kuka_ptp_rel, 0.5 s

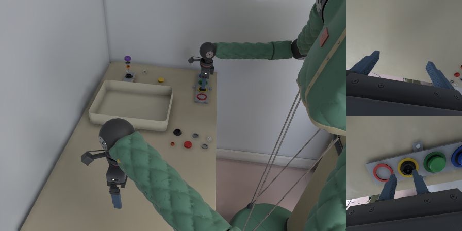R joints -16 43 2 113 42 -92 14, 492 -515 858, 0 0 -100, 0 -100 0, 38. L joints 47 57 -54 108 68 -94 43, 716 367 1076, 0 0 -100, 0 -100 0, 110. Torso joints 916. Base. Camera 543 867 1803, 6 -75 -65, -99 -12 4

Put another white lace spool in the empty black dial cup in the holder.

R: PTP_REL {A1 2.24, A2 -4.85, A3 -7.10, A4 7.09, A5 -6.14, A6 -5.19, A7 7.83}
R: GRIP(27.7)
